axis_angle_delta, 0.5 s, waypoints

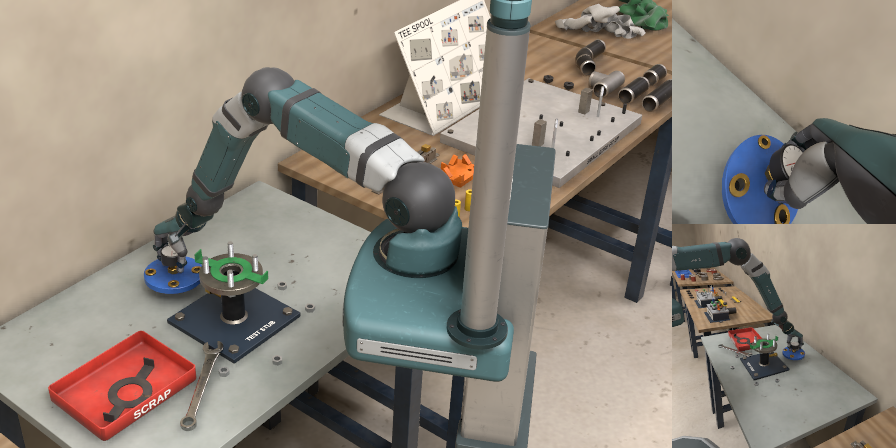R 630 -308 62, -2 1 -100, 87 -49 -2, 26, tips 16 24 124, 21 68 125, 4 62 124. Base. Camera -112 1333 1333, 19 -81 -55, -97 -23 0

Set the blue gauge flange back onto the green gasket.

position: -0.3 0.1 2.8; rotation: -0.53 -0.84 -0.07 0.3; gripper: 1.0; thumb: 0.1 2.2 -0.7; index: -0.1 -1.4 -0.4; middle: 0.0 -0.6 -0.2
base: 0.0 0.0 0.0
